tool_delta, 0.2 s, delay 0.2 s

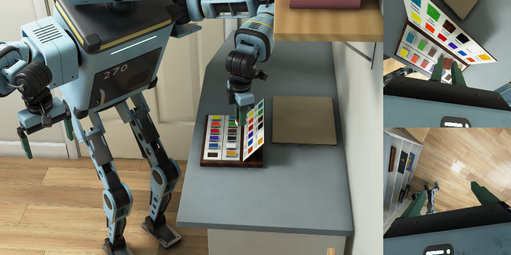R -431 1008 1256, 0 100 0, -81 0 -59, 110. L 97 1170 1548, 0 100 1, 31 1 -95, 21. Base. Camera 1286, -3 61 79, 100 5 0

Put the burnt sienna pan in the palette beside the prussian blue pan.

R500500500500500500500 L418523540500499530494 B500500500
